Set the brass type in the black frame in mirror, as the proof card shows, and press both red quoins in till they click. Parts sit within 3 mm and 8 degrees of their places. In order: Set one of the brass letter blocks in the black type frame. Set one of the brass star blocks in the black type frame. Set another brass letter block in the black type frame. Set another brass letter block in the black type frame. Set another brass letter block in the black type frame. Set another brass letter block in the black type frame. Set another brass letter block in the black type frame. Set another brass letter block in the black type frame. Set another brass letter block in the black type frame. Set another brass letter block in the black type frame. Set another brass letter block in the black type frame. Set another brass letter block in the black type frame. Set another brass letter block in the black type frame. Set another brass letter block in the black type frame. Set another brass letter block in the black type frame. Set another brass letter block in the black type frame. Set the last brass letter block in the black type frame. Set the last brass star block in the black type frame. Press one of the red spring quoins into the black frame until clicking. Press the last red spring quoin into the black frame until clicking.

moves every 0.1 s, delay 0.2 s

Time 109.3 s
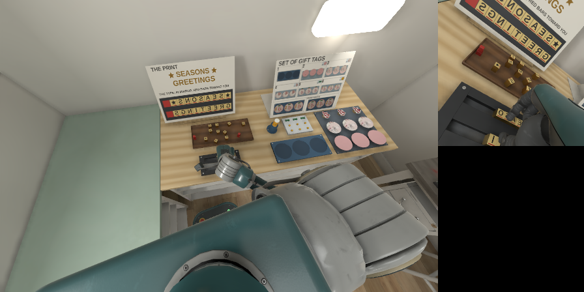C564 R505662318500600500501500600015t515526625i516567626m507544565r490542558l478541553e576624252 E480564

R508500559500531499500m500500503r500500504l500500503e454513532
R508499558501531500500m500500502r500500502l500500502e454509535
R507501552501528500500m500500502r500500502l500500502e458504534
R506502545501524500500e470498536
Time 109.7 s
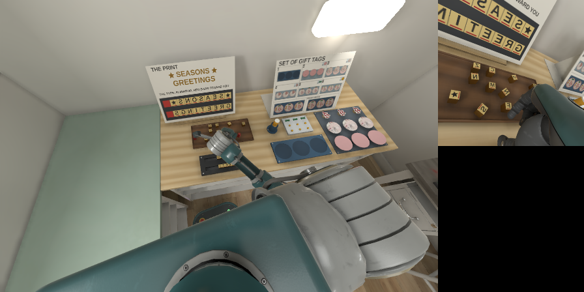C564 R509662342500600499543500590017t515524625i515569626m507544571r490541564l478540558e558629263 E480564

R504506532501517500500m499500502e486495532
R503509519501511499500r500499501e494496521
R501507508
hold
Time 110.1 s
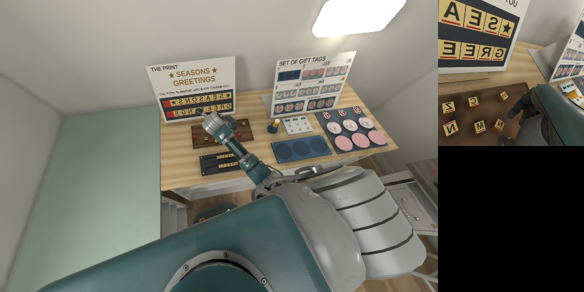C564 R511664357500600500565500576017t515524625i515569626m506543574r490541566l478539559e550628275 E480564

R499500499
hold
Rt500503500i500496500
R498503498500501501500t499505500i500494500
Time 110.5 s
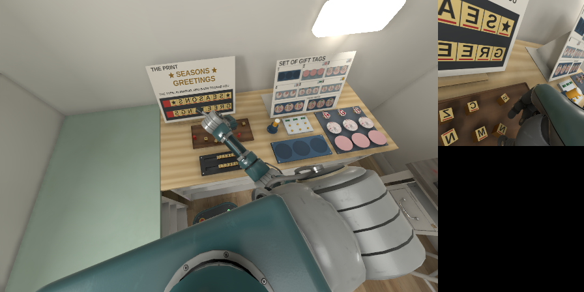C564 R511665358501600500566499575017t515524625i515569626m506543574r490540566l478539559e549628276 E480564

R497507498500502501500t499505500i500494500
R498511498t500505500i501494500
R499511499t500505500i500494500
R500507499t500505500i500494500
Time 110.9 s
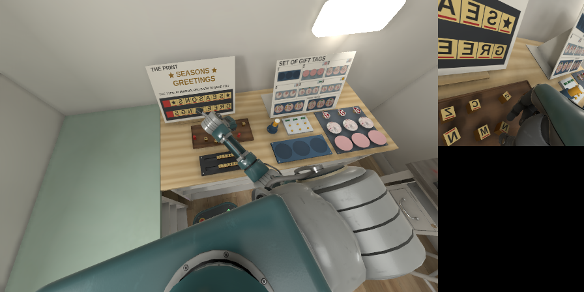C564 R510668357500600500567500574009t515530625i515563626m506543574r490540566l478539559e548628275 E480564

R500502500500499500500t500505500i501493500
R501500500500498500500t501503499i501495498
R501498499t501508497i502491496m500500498r500501498l501500499
R500493499t502513495i502488495m501500497r500500497l501500497
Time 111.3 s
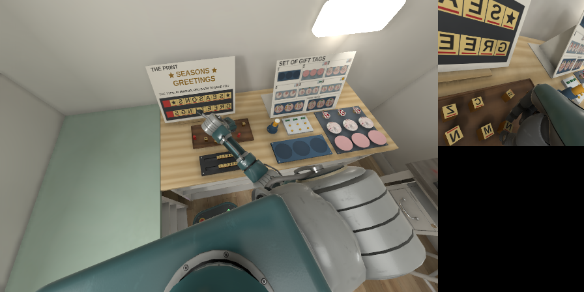C564 R510670358500600500566500575005t515532625i516559627m506543574r490540566l478539559e548628275 E480564

R499486498500499500500t501513496i501489496r500500497
R498481493501496500500m500500497r500500497l501500497
R496480485500493499500t501511497m500500497r500500497
R493484471500487499500m500500497r500500497l500500498
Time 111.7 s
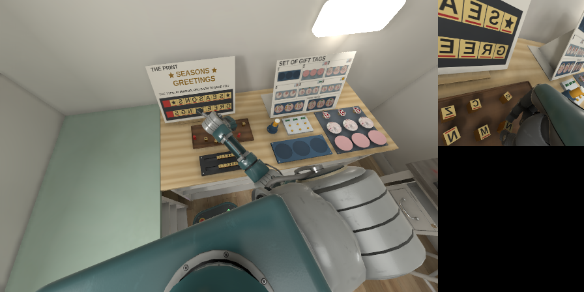C564 R510665357500600500564500577004t515533624i516559625m507543571r490540563l479539556e549628275 E480564

R490489460500481500500e527500479
R487495448500475500500m500500497r500500497l500500498e536498472
R485498442500471500500e539495471
R484500439499470500500m500500497r500501498l500501498e539492471
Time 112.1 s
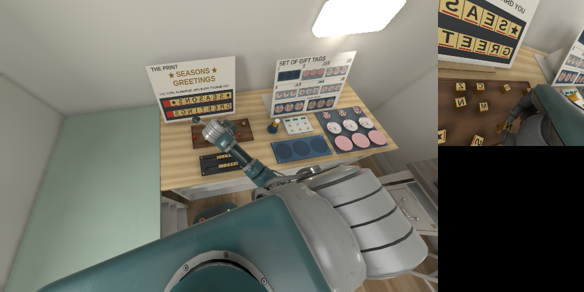C564 R507660342501600500543499590004t515533624i516559625m507544568r490540560l479540554e559628267 E480564

R484500440499470500500e537489476
R485501445499473500500m500501497r500501499l500501499e533488481
R487503452500476500500e528489486
R490506466500483501500r499501499l500501499
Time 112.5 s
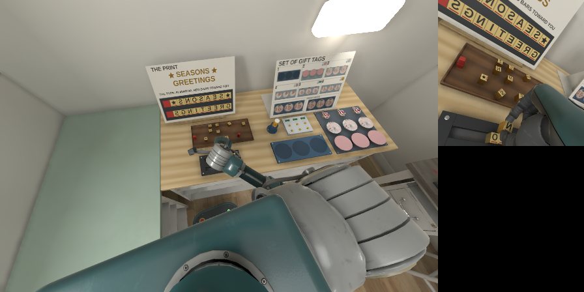C564 R500661318501600500502500600004t515533624i516559625m507544564r490541558l479541552e574625257 E480564

R494509479499490501500
R497511490499495500500
R498511496r500501499
R499507500
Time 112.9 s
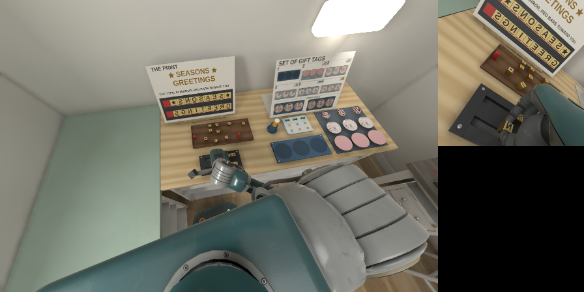C564 R498664307500600499485501599004t515533624i516559625m507545563r490542557l478542551e579622254 E480564

hold
hold
hold
R499500499500499499500
R500501499500498498500
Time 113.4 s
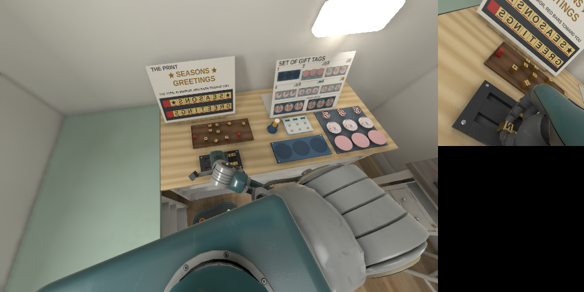C564 R498666307501600499484501599004t515533624i516559625m507545563r490542556l478542551e579622254 E480564

R501504499
R501506499
R501507499
R501507500
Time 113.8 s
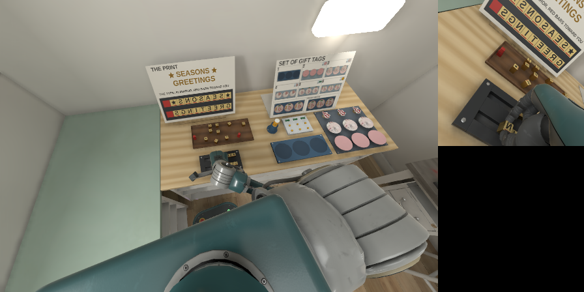C564 R498667307502600499482502598004t515533624i516559625m507545563r490542556l478542551e580622254 E480564

R502505500
hold
R501501499
hold
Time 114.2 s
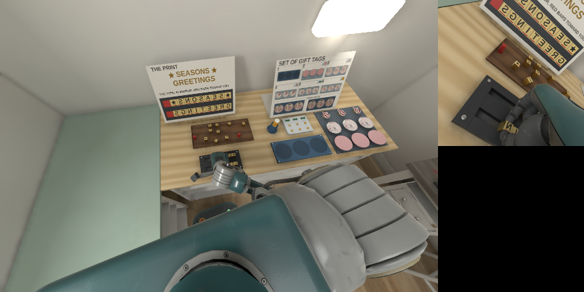C564 R499669307502600499483502598004t515533624i516559625m507545563r490542556l478542551e580622253 E480564

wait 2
Rt501506498i501495498
R499500499501500500500t499500500i500499500
R499498498t500499500i500501500
R500495498t500498500i500501500
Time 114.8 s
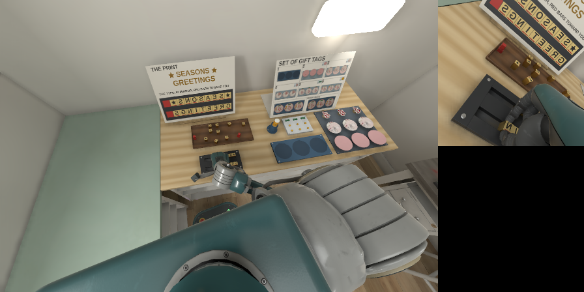C564 R499670307502600499483501598005t515532624i516559625m507545563r490542556l478542551e581621253 E480564

R503487503500496500500i500502500
R507481511500491500500t500498500i499503500
R513482523500483500500t500493500i499508500m500499504r500500503l500499503e531477534
R519489533499476500500t500494500r500499504e541464546
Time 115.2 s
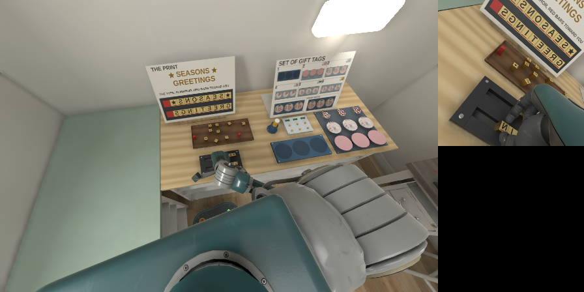C564 R501665309502600500477501597009t515530624i515562626m507545563r490542556l478542551e584620256 E480564

R525494543499469500500t500496500i500505500m500498505r500497504l501498506
R528498548499465501500m500500506r500499505
R528498548500465501500i500501500r500499504l500500503
R526498544500468501500m499501504r500501503l500500502
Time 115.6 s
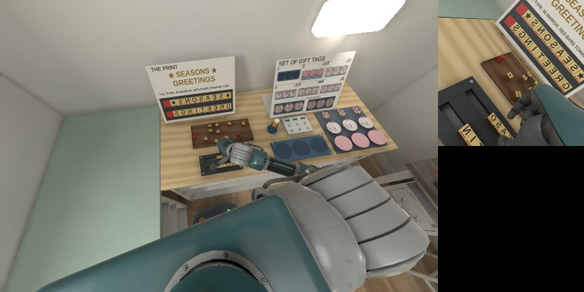C564 R510663325503600499440503580017t515524624i515569626m507543569r490540561l479539557e600602276 E480564

R524498540499471501500r500500502l500500502
R522499537499474501500m500500502r500500502
R521499535500476501500m500500502
R521499535500476501500r500500501
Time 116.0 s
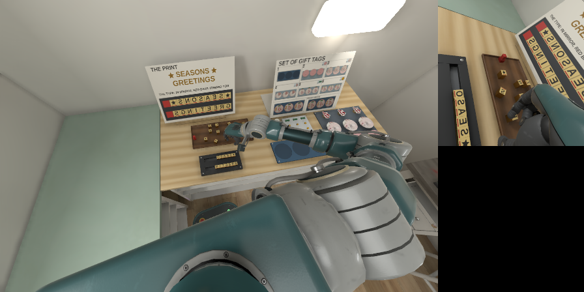C564 R521662342503600498412503548018t515524624i515570626m506543573r490540565l478539559e605583292 E480564

R521499536500474500500
R520499536500473500500
R520499536500472501500
R521501537500472501500
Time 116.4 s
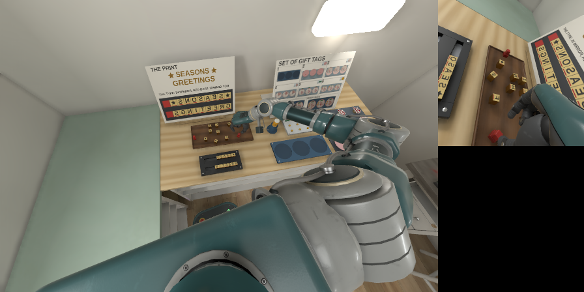C564 R530662358503600499401503514018t515524624i515570626m506543574r490540566l478539559e600583299 E480564

R517504531500476501500
R512509521500483500500
R506508510500491499500
R503504502
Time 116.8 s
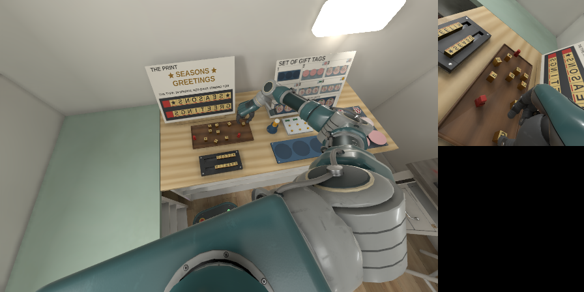C564 R537664370501600499402501482018t515524624i515570626m506543574r490540566l478539559e588588308 E480564

hold
hold
R499499499
hold
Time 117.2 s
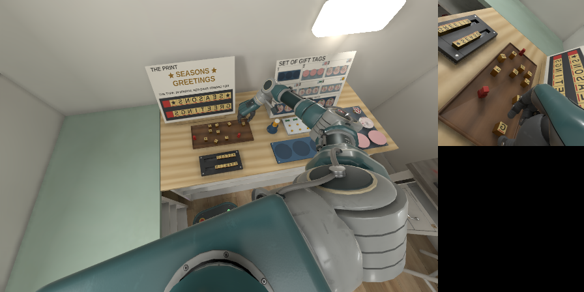C564 R538665371502600499402502479018t515524624i515570626m506543574r490540566l478539559e586589309 E480564

hold
R499499498
R499498498
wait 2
R500500499500499500500t500501500i500499500
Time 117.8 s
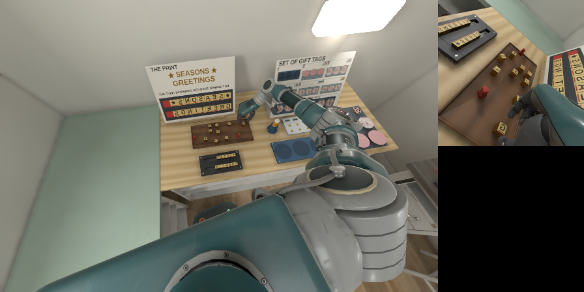C564 R538665371502600499402502479018t515524624i515570626m506543574r490540566l478539559e586589309 E480564

R500504499500498500500t500505500i500494500
R499508498500497500500
R499511498t500505500i500494500
R499511498t500504500i500494500
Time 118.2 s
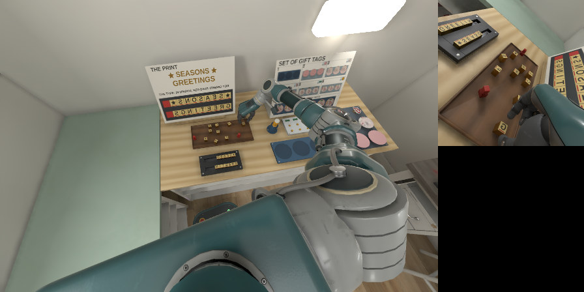C564 R538667371502600498403502477012t515528624i515565626m506543574r490540566l478539559e585590310 E480564

R499507499500501500500t500504500i500494500
Rt500504500i501493500
R498499499501502500500t500502500i500498499
R499498498t500504499i501494498m500500499
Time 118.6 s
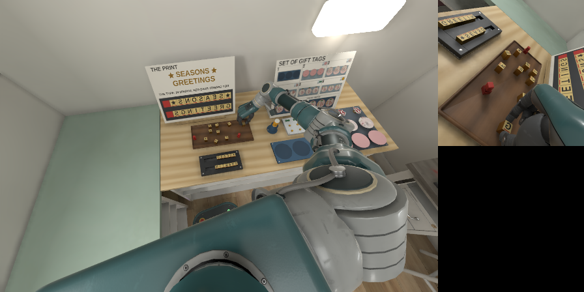C564 R538670371502600498403502477006t515531625i515560626m506544574r490540566l478539559e583591310 E480564

R499493498t501509497i502491497m500500497r500500498l501500498
R499486497500501500500t501512496i502488496r500500497
R496480494500504500500m500500497l501500497e514489497
R493480487500509500500t501512497i501488496m500500497r500500497
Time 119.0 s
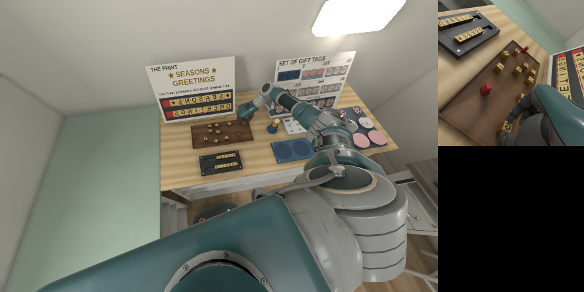C564 R537668371502600499402502478004t515532624i516558626m506544572r490540564l479539558e585590309 E480564

R485484475500517499500i502488496m500500497r500500497l500500498
R478489465500524499500m500500497r500500497l500500498
R474493461500527500500
R474497461500527501500m500500497r500501497l500501498
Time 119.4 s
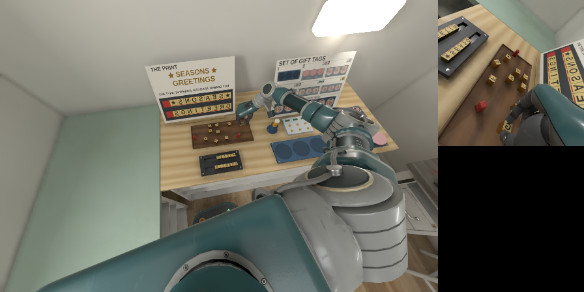C564 R532661362503600499400503500004t515532624i516558626m506544569r490540561l479540555e596584302 E480564

R474500462500526501500
R474500462500526501500t502512496m500500497r500501498l500501498e511501483
R474499462500526501500e506516477
R474499462500526501500m500501497r500501498l500501498e500533468
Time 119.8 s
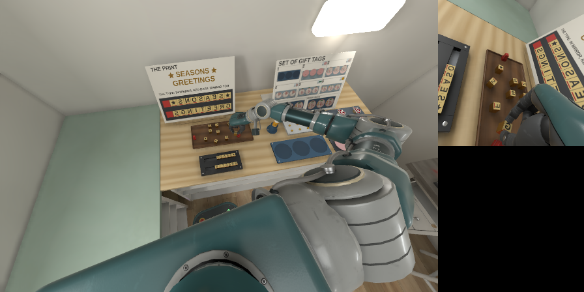C564 R522661347503600499407503537004t515532624i516558626m506544566r490541558l479541553e604581296 E480564

R472500460500529500500e490552455
R471500457500532499500e478562445
R470500453501536499500r499502499e466564440
R468501451501538499500
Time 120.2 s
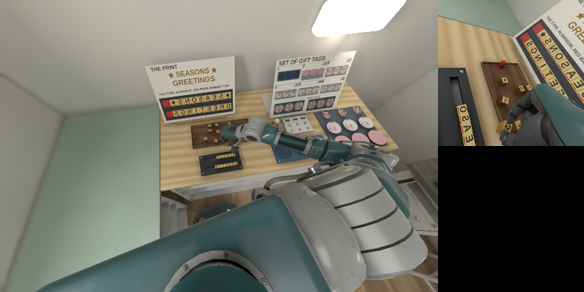C564 R510661331501600498429502570005t515532624i516558626m506545563r490542556l478542551e600600278 E480564

R468501453501536499500
R470502458500531499500
R477505468500523499500
R485509478500515499500
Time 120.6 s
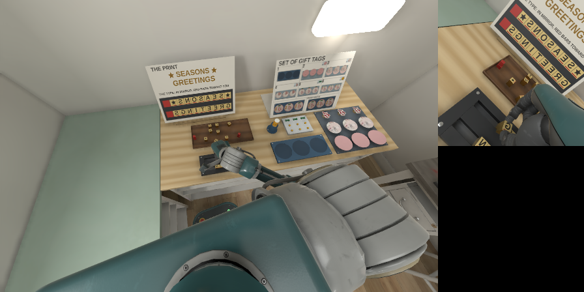C564 R498661312500600499471501596005t515532624i516558626m506545563r490543556l478542551e580622255 E480564

R493511489500508499500
R497512496
R498509499500500499500
hold
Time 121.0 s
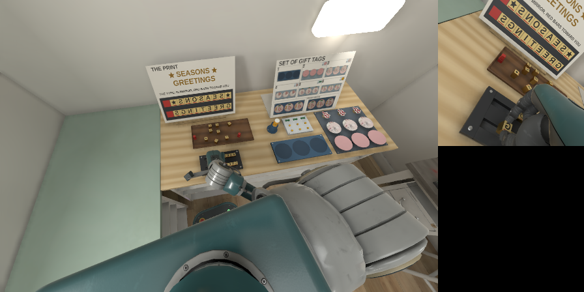C564 R494665307500600499485501599005t515532624i516558626m506545563r490543556l478542551e573625247 E480564

hold
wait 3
R500500500
hold
hold
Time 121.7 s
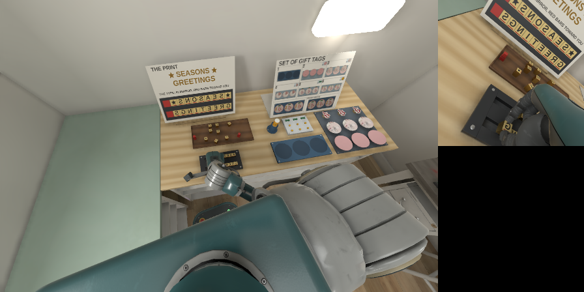C564 R494666307501600499484501599005t515532624i516558626m506545563r490543556l478542551e572625247 E480564

hold
R500501499501499500500
R501502499502498500500
R502504499502499500500
R502505499
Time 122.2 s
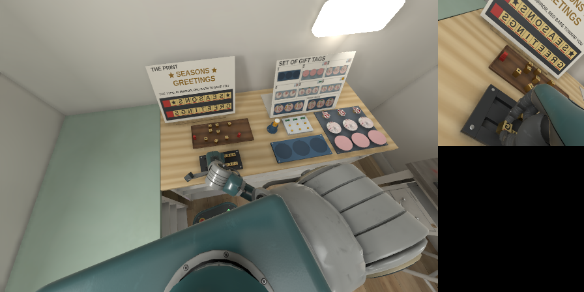C564 R494666307501600500483500599005t515532624i516558626m506545563r490543556l478542551e573625246 E480564

R502507499
R502508500
R501506500t503512497
R501502500
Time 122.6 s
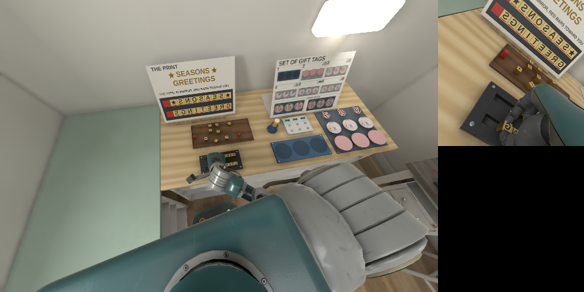C564 R495669307501600501483499599005t515532624i516558626m506545563r490543556l478542551e574624246 E480564

R501500500
hold
hold
hold
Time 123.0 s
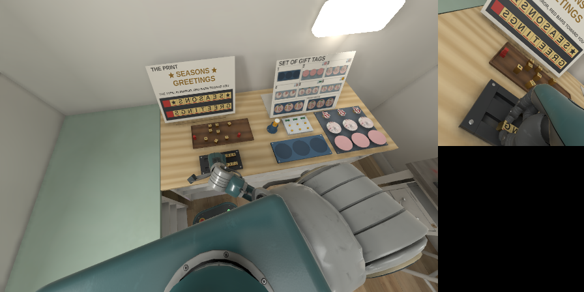C564 R496670307501600501483499599005t516532624i516558626m506545563r490543556l478542551e575624246 E480564

R499500499499500500500t501506498i501494498
R499500499498500500500t500501500i500499500
R499499499t500499500i500501500e501499505
R499495499t500498500i500501500
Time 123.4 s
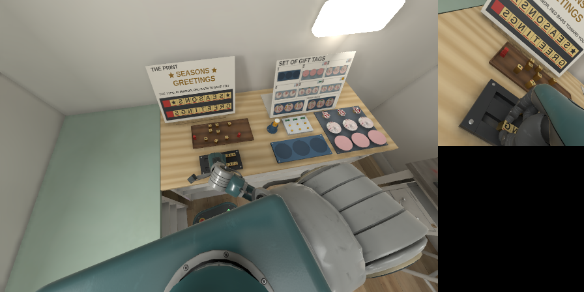C564 R496670307501600500483500599006t516532624i516559626m506545563r490543556l478542551e575624246 E480564

R500487502500496500500t500498500i500502500
R500481508500492500500t500497500i499503500
R501482520500485500500t500493500i499509500m500499504r500498504l500499503
R501488530500478500500t499495500
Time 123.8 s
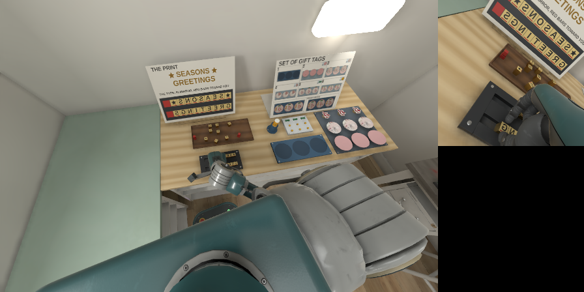C564 R496665308501600500478501598009t516529625i516561626m506545563r490543556l478542551e577623250 E480564

R502494538499471500500m500499508r500498507l501498506
R503498542499467500500m500500505r500500504l500499503
R503499545500466500500m500501504r500500504l500500503
R502499544500466500500m500500502l500500502
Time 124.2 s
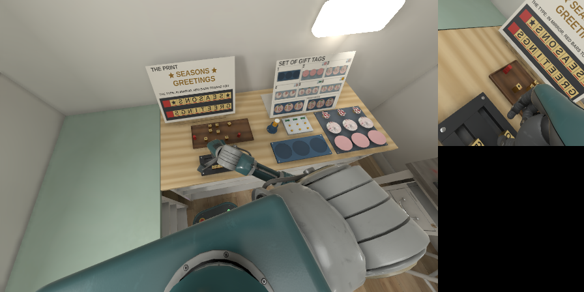C564 R497662323502600499443502582018t515524625i515569626m506544570r490541562l478540556e586616270 E480564

R502500540500469501500m500500502r500500502
R502502535500474501500m500500502r500500502
R502506525500481501500m500500502l501500501
R501509515500488501500r500499501
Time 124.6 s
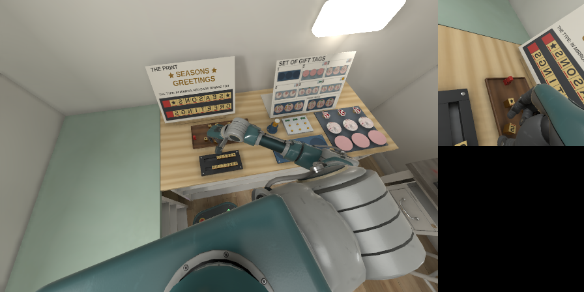C564 R498663339502600499414503551018t515524625i515569626m507544572r490541565l478540558e590604290 E480564

R500507506
Rl500499501
R500500498500500500500
R500500498
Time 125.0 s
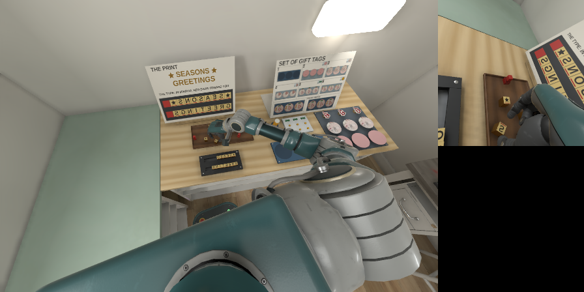C564 R499665344502600499409502541018t515524625i515569626m507544574r490540566l479539559e589602294 E480564

R500501499t500504500i500495500
R499504499500501500500t500506500i500493500
R499508498i500493500
R499511497500501500500t500505500i501492500
R499511498t500505500i501492500
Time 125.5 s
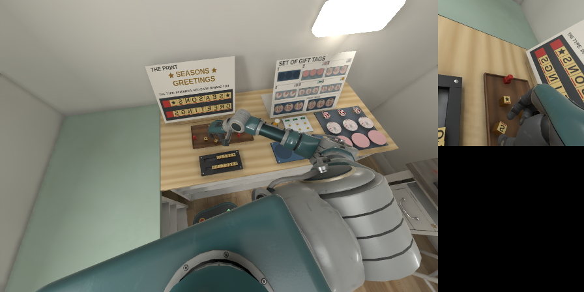C564 R499667344502600499409502542011t515528625i515564626m507544574r490540566l478539560e589603294 E480564

R499507499500500500500t500505500
R499503500500499500500t500502499i500495498
R499500500500498500500t500507498i501492497m500500499r500500499l501501499
R499499499t501512496i502488495m500500497r500500497l501500497
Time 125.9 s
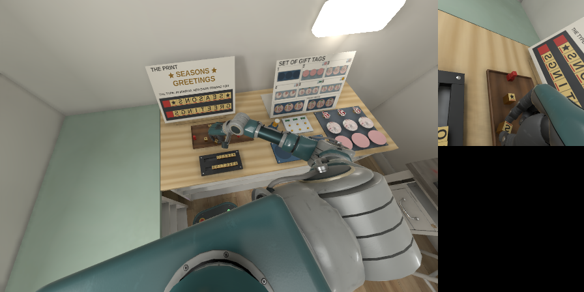C564 R499670343502600498409502542006t515531625i516559627m507544574r490540566l478539560e588604293 E480564

R499493499t501513496i502488496l501500497
R499486498500499500500t501514496i502488496m500500497r500500497l501500497
R499480496500495500500t501513496m500500497r500500497l501501497
R499480493500490500500i502487496m500500497
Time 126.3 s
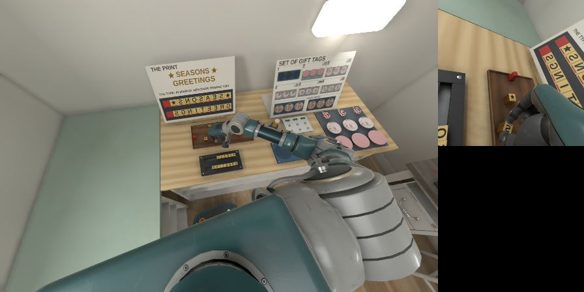C564 R499669343502600498409502541004t515532624i516558626m507544571r490540563l479539557e588603294 E480564

R497483488500482500500m500500497r500500497l500500498
R496489482500473500500m500500497r500501497l500500498
R495494477500464500500
R494498474500459500500m500500497r500501498l500501498
